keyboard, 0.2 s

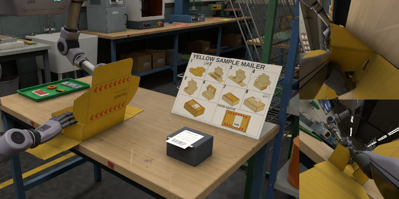R -333 531 1049, 34 75 56, 39 -66 64, 29, tips 54 104 74, 30 143 97, 5 153 102, -20 144 98, -44 122 85. L -168 522 1251, 59 74 -33, 52 -3 85, 17, tips 16 -27 125, 21 -58 124, 5 -60 125, -12 -61 121, -31 -62 109. Base. Camera 1342, 0 33 94, 100 0 0

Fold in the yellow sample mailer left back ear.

R> a3 f2 w2 L> x11 thumb 0 -10 -3 index -1 8 -2 middle 0 1 -1 ring 1 5 -1 little 1 6 0
